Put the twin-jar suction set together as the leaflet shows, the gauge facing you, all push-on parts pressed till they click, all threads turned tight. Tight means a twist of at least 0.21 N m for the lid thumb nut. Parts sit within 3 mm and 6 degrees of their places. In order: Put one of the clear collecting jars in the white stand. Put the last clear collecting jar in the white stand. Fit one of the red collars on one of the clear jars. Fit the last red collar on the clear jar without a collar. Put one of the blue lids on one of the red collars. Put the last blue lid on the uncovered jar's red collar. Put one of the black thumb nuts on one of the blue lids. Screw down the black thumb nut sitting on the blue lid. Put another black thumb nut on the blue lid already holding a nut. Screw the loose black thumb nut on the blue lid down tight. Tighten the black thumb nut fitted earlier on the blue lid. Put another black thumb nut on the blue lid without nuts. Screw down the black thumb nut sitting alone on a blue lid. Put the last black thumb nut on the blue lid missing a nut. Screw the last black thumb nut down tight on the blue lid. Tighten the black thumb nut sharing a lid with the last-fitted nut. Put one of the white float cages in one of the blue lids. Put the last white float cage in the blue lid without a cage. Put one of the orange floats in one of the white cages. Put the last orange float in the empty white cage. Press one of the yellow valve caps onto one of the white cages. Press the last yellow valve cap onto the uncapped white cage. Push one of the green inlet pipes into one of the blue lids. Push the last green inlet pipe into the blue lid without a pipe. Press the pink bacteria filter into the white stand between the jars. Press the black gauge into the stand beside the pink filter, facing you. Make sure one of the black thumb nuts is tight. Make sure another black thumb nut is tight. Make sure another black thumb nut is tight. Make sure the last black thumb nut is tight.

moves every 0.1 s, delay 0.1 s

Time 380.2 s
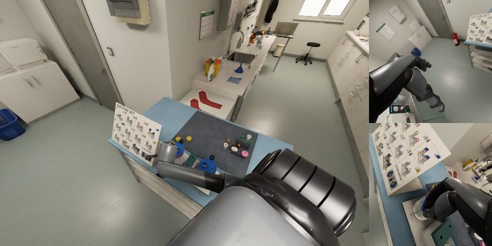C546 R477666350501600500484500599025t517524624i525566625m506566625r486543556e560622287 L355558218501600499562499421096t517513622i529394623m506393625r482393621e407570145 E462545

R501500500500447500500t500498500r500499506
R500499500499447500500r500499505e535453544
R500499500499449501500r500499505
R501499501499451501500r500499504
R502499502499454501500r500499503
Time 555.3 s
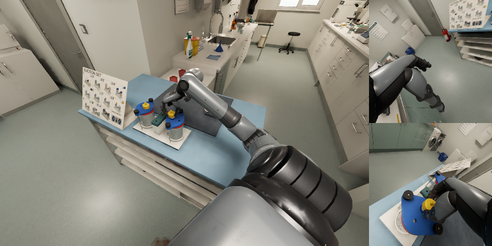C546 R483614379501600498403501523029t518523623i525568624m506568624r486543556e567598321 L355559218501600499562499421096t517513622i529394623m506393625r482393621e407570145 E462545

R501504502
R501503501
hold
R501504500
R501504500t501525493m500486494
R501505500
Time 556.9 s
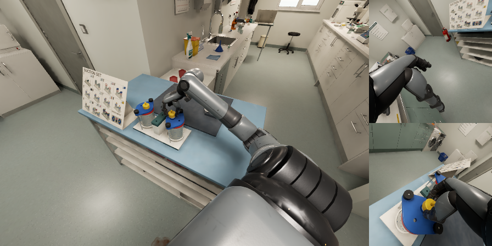C546 R483614379501600498403501523029t517523623i525568624m506568624r486543556e567598321 L355559218501600499562499421096t517513622i529394623m506393625r482393621e407570145 E462545

hold
R501504500
hold
R501505501
R502504500
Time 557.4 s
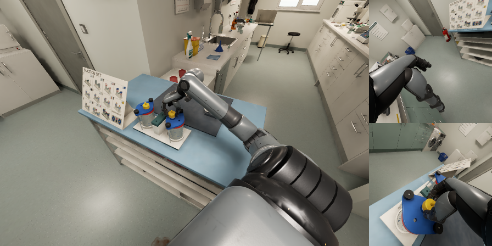C546 R483614379501600498403501523029t517523623i525568624m506568624r486543556e567598321 L355559218501600499562499421096t517513622i529394623m506393625r482393621e407570145 E462545

R503503500
R501503501
hold
R501504501
R501505500t504525493
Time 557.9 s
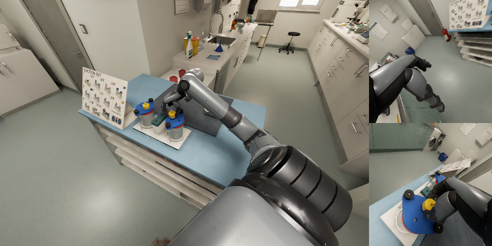C546 R483614379501600498403501523029t516523623i525568624m506568624r486543556e567598321 L355559218501600499562499421096t517513622i529394623m506393625r482393621e407570145 E462545

hold
hold
R502503500
R502503499
R500502498
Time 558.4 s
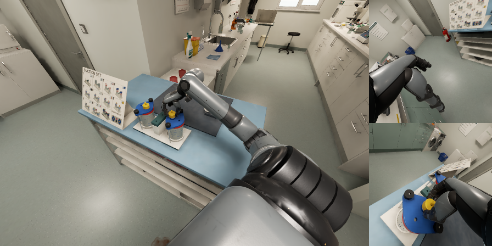C546 R484614379501600498403501523029t517523623i525568624m506568624r486543556e568598321 L355559218501600499562499421096t517513622i529394623m506393625r482393621e407570145 E462545

R500499499t502523494i499489497m500487495
R501500500t501518496i500491498m500489496
R501502501
R500504501
R500504500t502519496
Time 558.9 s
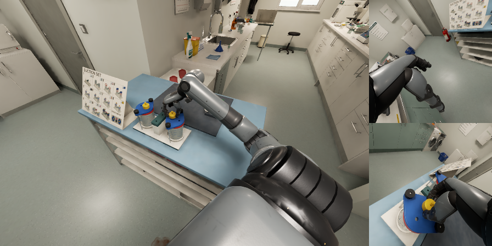C546 R484615379501600498403501523029t517522624i525568624m506568624r486543556e568598320 L355559218501600499562499421096t517513622i529394623m506393625r482393621e407570145 E462545

R500504500
R500504500t502521495
R501505500500500500500t502524494i500490498m500489496
Rt503526492i499489497m500488495
R500506500500500500500t503528492i499488497m500487495
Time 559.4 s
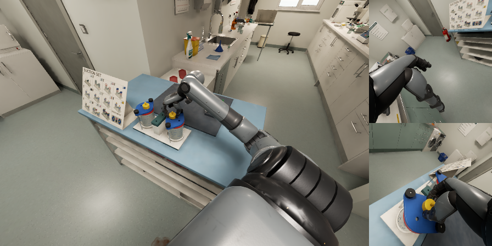C546 R484616379500600499403500523029t517522624i525567624m506568624r486543556e568599320 L355559218501600499562499421096t517513622i529394623m506393625r482393621e407570145 E462545

R500506500500500501500
R501505500t503527493
hold
R500504500500500500500
R500501501
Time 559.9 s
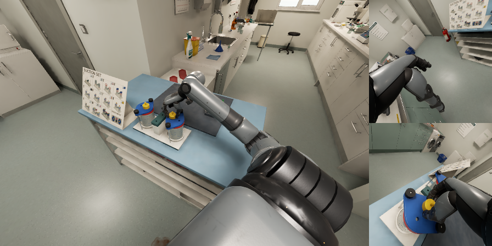C546 R484616379498600499403499523029t517522624i525567624m506567623r486543556e569599319 L355559218501600499562499421096t517513622i529394623m506393625r482393621e407570145 E462545

hold
hold
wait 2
R500506501t502529491
R500510501499500499500i499487496
R500513501499500498500t503530490m500487495
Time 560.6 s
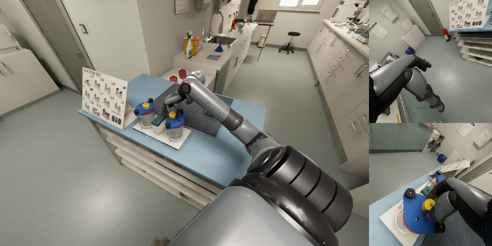C546 R484616379498600500403498523029t517522624i525567624m506567623r486543556e569599319 L355559218501600499562499421096t517513622i529394623m506393625r482393621e407570145 E462545

R500517501
R500521501498500498500
R500523501m500488498
R501522501498500497500
hold
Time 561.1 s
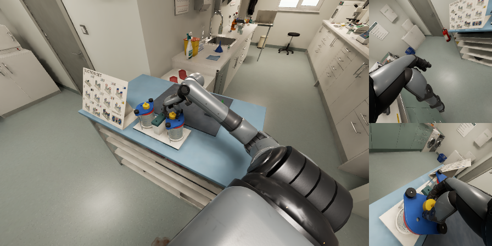C545 R483618380499600500403499523028t517522623i525566624m506567623r486543556e568600320 L355559218500600500562499421096t517513622i529394623m506393625r482393621e407571146 E462545

hold
R501511502
R501505501
R500501501
R500497501
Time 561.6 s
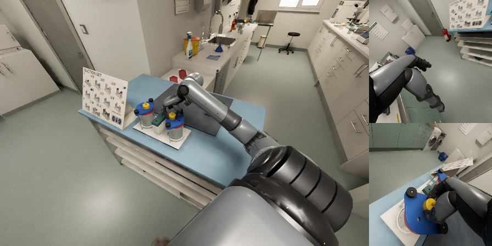C546 R483618379501600499403501523028t517523623i525567624m506568624r486543556e568599320 L355559218501600499562499421096t517513622i529394623m506393625r482393621e407570145 E462545

R500497500
Rt502526493i499487497m500488496
Rt502528492i499487496m500487495
Rt502529491i499486496m500486495
Rt501522494i499489497m500489496
Rt500508498i500496499m500496499
R500499501t500499500i500501500m500501500
R500500501t500499500i500501500m500501500
R500501500t500499500i500502500m500502500
R500501500t500499500i500503500m500503500
R500498500t500496500i501507500m500506500r500499502
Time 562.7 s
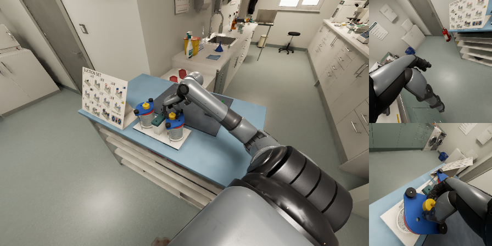C546 R483617379501600498403501523033t518520624i526569625m506570624r486543556e568599319 L355559218501600499562499421096t517513622i529394623m506393625r482393621e407570145 E462545

R500486500t499492500i501510500m500509500r500499505
R502474501500501500500t499494500m500507500r500497506
R510472507500505500500t499497500i500504500r500498507
R521476515500511500500r500499505
R533485523500516500500t500501500r500500504
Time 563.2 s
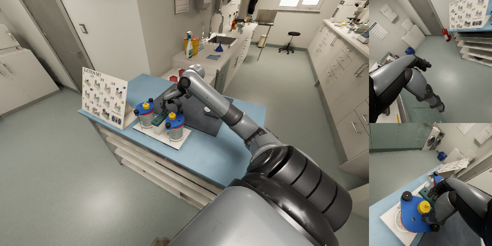C546 R485609380501600498404501526049t517513624i526579625m506579625r487540563e568596322 L355559218501600499562499421096t517513622i529394623m506393625r482393621e407570144 E462545

R542493529500519500500
R545499532500520500500
R545501532500520500500
R544502532500520500500
R544503532501521499500
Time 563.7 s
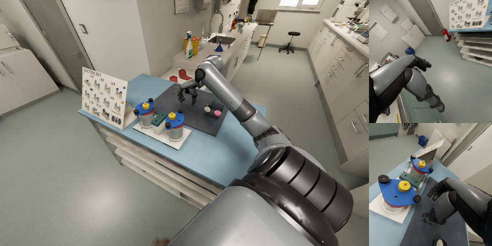C546 R506605395500600498418501558049t517514624i526579625m506579625r487540567e575594319 L355559218501600499562499421096t517513622i529394623m506393625r482393621e407570144 E462545

R544505531501521499500
R544506531501520499500
R545507532501520499500
R544507531501521500500
R544509531501521500500
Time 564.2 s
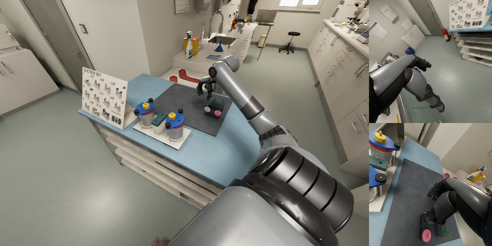C546 R531607412500600498446501584049t517514624i526579625m506579625r487540567e578592318 L355559218501600499562499421096t517513622i529394623m506393625r482393621e407570144 E462545

R543510531501520499500
R543512531501520499500
R542515531501520499500
R540520529501520499500
R535522526501519499500
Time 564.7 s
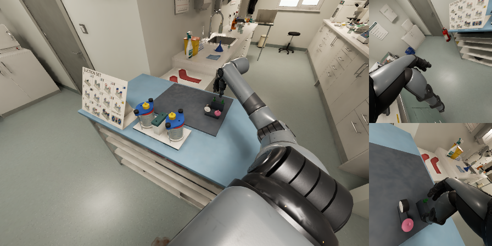C546 R555613429499600499482501598049t517514624i526579625m506579625r487540567e576589322 L355559218501600499562499421096t517513622i529394623m506393625r482393621e407570144 E462545

R523524517501515499500
R511522509501510499500
R504514503
hold
hold
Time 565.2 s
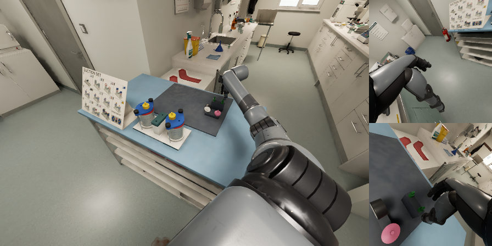C546 R566624437500600499506501600049t517514624i526579625m506579625r487540567e572588325 L355559218501600499562499421096t517513622i529394623m506393625r482393621e407570144 E462545

R499500500
R499502500t500503500i500497500m500497500
R499509500t500505500i499494500m500495500
R499517499t500505500m500495500
R499520499t500505500i500495500m500495500
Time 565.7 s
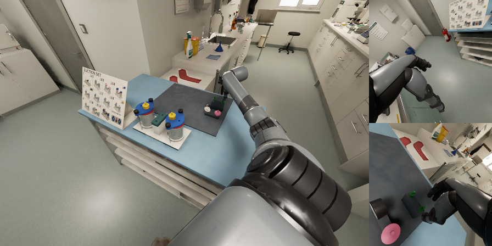C546 R566626438500600500505500600044t517516624i526577625m506577625r487540567e571589325 L355559218501600499562499421096t517513622i529394623m506393625r482393621e407570144 E462545

R500520500t500500499i500498500m500499500
R500517500t500506499i500495499m500497499r500500499
R500513500t500501500i500499500m500499500r500500501
R500508500t500504500i500497500m500498500r500501500
Rt501509499i500496499m500495499r500500498
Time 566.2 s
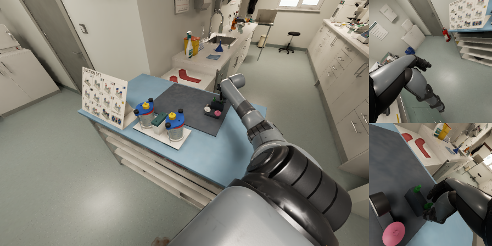C546 R565635437500600500505500600032t517522623i526570625m506572624r487540566e570592324 L355559218501600499562499421096t517513622i529394623m506393625r482393621e407570144 E462545

Rt500500501i500501500m500500501r500500499
Rt500498500m500501500r500500501
Rt499499501i500499501m500499501
Rt500504500i500495500m500495500r500500501
Ri499494500
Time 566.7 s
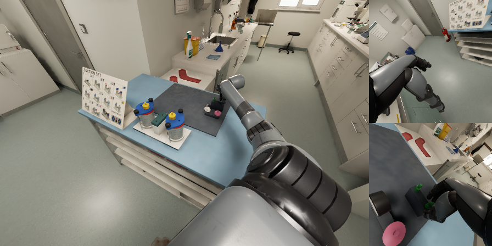C546 R565636437500600500505500600031t517523623i526570625m506571624r487541567e569592324 L355559218501600499562499421096t517513622i529394623m506393625r482393621e407570144 E462545

Rt500505500i499494500m500495500
Rt500504500i499494500m500495500
Rt500504500i499494500m500495500
Rt500504500i499494500m500495500
Rt500504500i499494500m500495500
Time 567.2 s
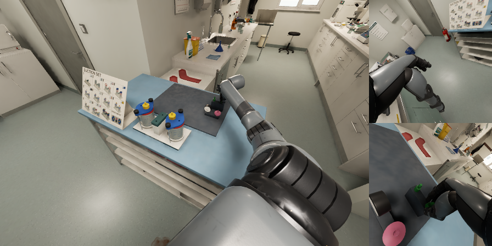C546 R565636437500600500505500600014t517531624i525561625m506562625r487540567e569592324 L355559218501600499562499421096t517513622i529394623m506393625r482393621e407570144 E462545

Rt500505500i499493500m500495500
Rt500499500i500499499m500494500
Rt500506498i500495498m500498499
Rt502516494i499491496m500494496r500500498
Rt502522492i499489496m500493495r500500497
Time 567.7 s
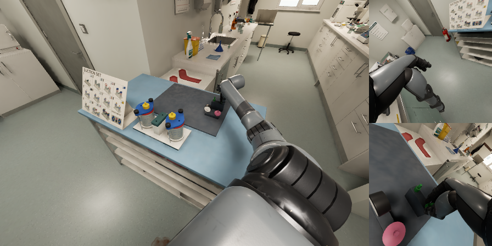C546 R565636437500600500505500600009t517531624i524557625m506557625r487540567e569592324 L355559218501600499562499421096t517513622i529394623m506393625r482393621e407570144 E462545

R500500499t502520493i499489496m500492496
Rr500500497
R500499500t503518494r500500497
R500497500
R500486500r500500497
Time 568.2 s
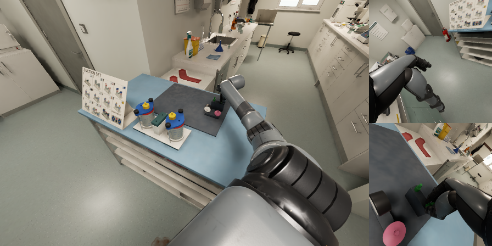C546 R565636437500600500505500600006t516534623i524556625m506557624r487540562e570592324 L355559218501600499562499421096t517513622i529394623m506393625r482393621e407570144 E462545

R500475500
R500469499
R499466499r500501497
R490466497500501500500
R479468495
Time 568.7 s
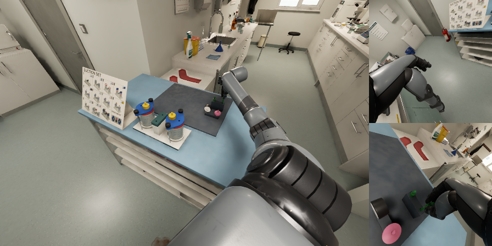C546 R565624437500600500505500600006t516534623i524556625m506557624r487541559e572589325 L355559218501600499562499421096t517513622i529394623m506393625r482393621e407570144 E462545

R466473492500501500500t503520494i499488496m500491496r500501499
R455478489500502500500t504522492i499487495m500490495
R451482488t504519493i499488495m500491495r500501499
R450484489499502500500t504522492i499487495m500490495
R449486488499502500500t504524490i499486494m500489494
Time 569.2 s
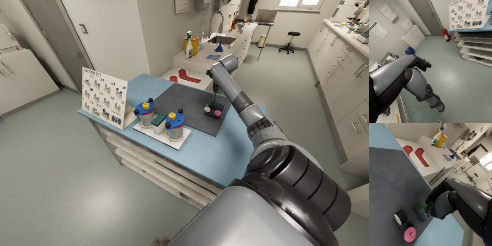C546 R546610432500600501508499600006t516534623i524556625m506557624r486542557e569590326 L355559218501600499562499421096t517513622i529394623m506393625r482393621e407570144 E462545

R449487488500502500500t504525490
R450487488500502500500i499485494
R450487488m500488494e479497509
R449488488500501500500e477496509
R449489488500502500500e473497509
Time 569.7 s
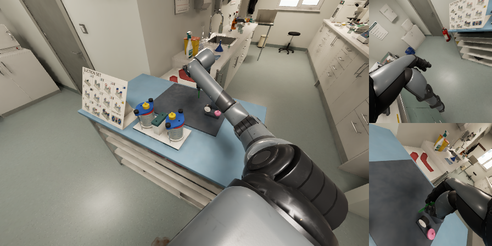C546 R518602426501600500512500599006t517534623i524556625m506557624r486543556e558590330 L355559218501600499562499421096t517513622i529394623m506393625r482393621e407570144 E462545

R449489487499502501500
R449489487499502501500
R449490488500502500500
R449491488
R449491488500501500500
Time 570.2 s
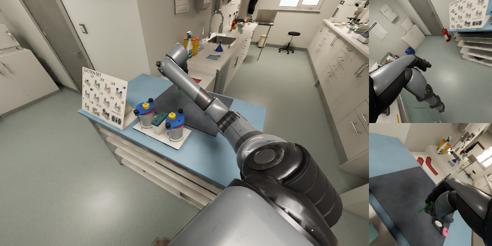C546 R490597419500600500516500599006t517534623i524556625m506557624r486543556e541588334 L355559218501600499562499421096t517513622i529394623m506393625r482393621e407570144 E462545

R449492487500502500500
R449493487500502500500t504523491i499487494m500490495
R448494487501502500500t504525490i499485494m500489495
R448496487501502501500
R448498488500502501500
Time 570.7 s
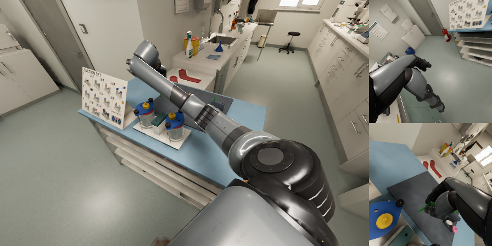C546 R462592412501600500519500598006t517534623i524556625m506557624r486543556e521582335 L355559218500600499562499421096t517513622i529394623m506393625r482393621e407570144 E462545

R450501488500502500500m500488494e463481493
R454505489
R468512492
R482515495500501501500
R493511498
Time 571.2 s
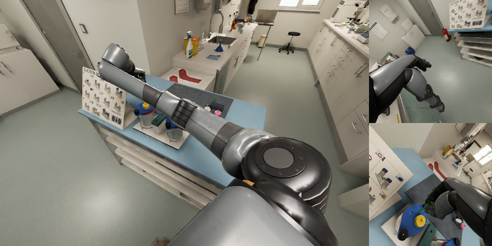C546 R438595406501600500522500598005t516534623i524556625m506557624r486543556e502574331 L355559218501600499562499422096t517513622i529394623m506393625r482393621e407570145 E462545

Rt504518493i499489495m500492496
Rt504518494
Ri499489496
Rt503518494
R500502501501500500500
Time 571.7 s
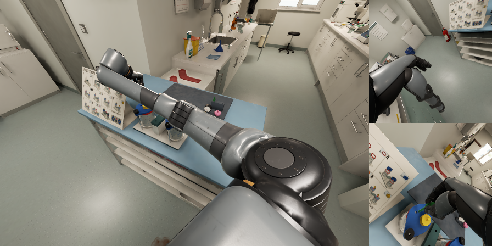C546 R435597406500600500523500597006t517534623i524556625m506557624r486543556e500574330 L355558218501600499562499421096t517513622i529394623m506393625r482393621e407570144 E462545

R499504501
R499505501501500501500
R499505500501500501500
R499505500
R499505500
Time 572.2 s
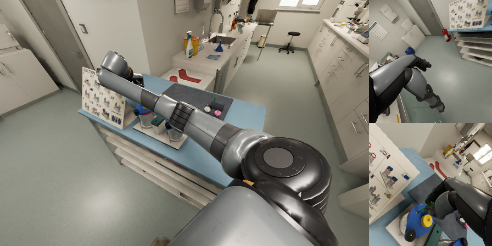C546 R435599406499600502523498597006t517534623i524556625m506557624r486543556e501575329 L355559218501600499562499421096t517513622i529394623m506393625r482393621e407570144 E462545

R500505500
R501506500
R500506500
R500505500
R500505500
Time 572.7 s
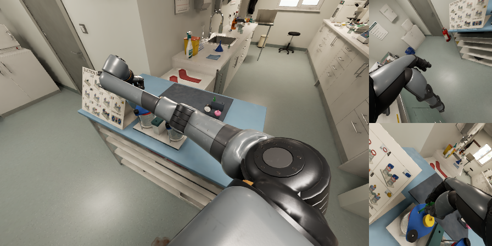C546 R435602406499600502523498597006t517534623i524556625m506557624r486543556e501577329 L355559218501600499562499421096t517513622i529394623m506393625r482393621e407570144 E462545

R500505499
hold
R500501500
hold
hold
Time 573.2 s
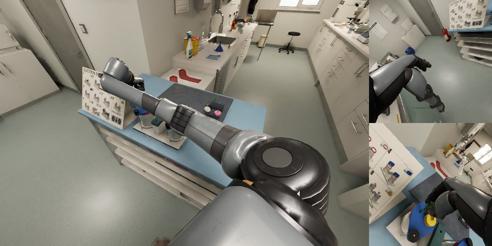C546 R435604406499600502523498597006t517534623i524556625m506557624r486543556e501578329 L355559218501600499562499421096t517513622i529394623m506393625r482393621e407570144 E462545

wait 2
R500507500
R500516500t503520493i499488495
R500520500
R500519500501500500500
R500517500
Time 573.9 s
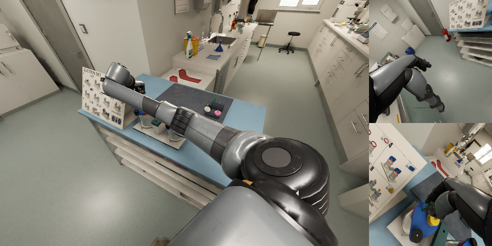C546 R435610406499600502523499597006t517534623i524556625m506557624r486543556e501580328 L355559218501600499562499421096t517513622i529394623m506393625r482393621e407570144 E462545

R500516500
R500513500500500501500
R500511500
R499510500
R499512500t504523492i499487495m500490496
